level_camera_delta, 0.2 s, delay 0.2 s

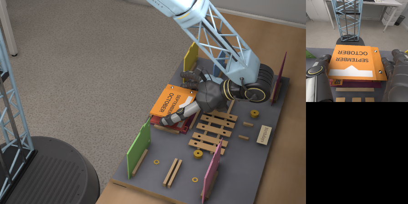R 65 936 1031, -76 55 34, 40 -2 92, 146, tips 0 -87 176, 30 105 171, 0 83 178, -30 106 171. Camera 1002, -1 67 74, 100 1 0

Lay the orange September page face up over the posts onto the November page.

R499506500490500477485t500505502i500500500m500495501r500499500
